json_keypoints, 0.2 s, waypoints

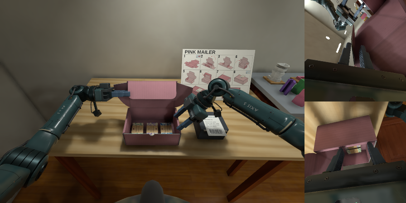R 494 -112 102, -2 58 -81, -100 -5 0, 60. L 570 105 193, 1 -100 1, 88 0 -47, 22. Base. Head 0 40. Camera 113 0 533, 77 0 -64, 0 -100 0
{"right": {"points": [497.0, -181.6, 199.3, 533.9, -109.9, 101.9, 454.3, -113.7, 101.6]}, "left": {"points": [569.4, 224.9, 191.9, 588.8, 104.9, 183.3, 551.4, 104.9, 203.1]}, "base": [0.0, 0.0, 0.000], "head": [0.001, 0.701]}

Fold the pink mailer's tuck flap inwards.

{"right": {"points": [497.2, -181.3, 194.1, 532.9, -110.3, 95.7, 453.3, -114.4, 96.1]}, "left": {"points": [569.8, 235.9, 190.2, 588.7, 115.8, 181.3, 551.6, 115.9, 201.2]}, "base": [0.1, -0.3, 0.000], "head": [0.002, 0.701]}
